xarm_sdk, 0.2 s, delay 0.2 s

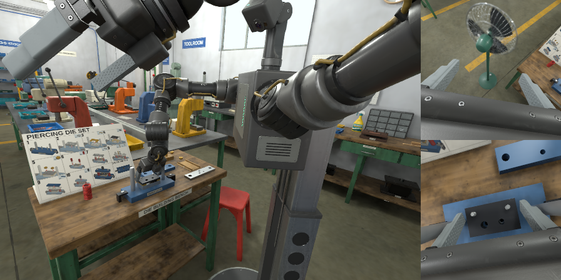R 520 -163 75, 37 -34 -87, -68 -73 0, 100. L 409 449 530, 80 4 -60, -6 -99 -15, 110. Base. Camera 237 702 536, -1 -96 -29, -100 -1 6
right.set_servo_cartesian([520.0, -162.7, 74.9, 180.0, -29.9, -42.7])
right.set_gripper_position(776)
left.set_servo_cartesian([409.0, 449.3, 530.4, -165.9, -51.8, -14.8])
left.set_gripper_position(850)
base.move(0.0, 0.0, 0.0)

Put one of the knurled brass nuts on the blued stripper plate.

right.set_servo_cartesian([495.6, -144.5, 134.0, 180.5, -29.5, -42.0])
right.set_gripper_position(467)
left.set_servo_cartesian([408.7, 449.3, 530.5, -165.9, -51.8, -14.8])
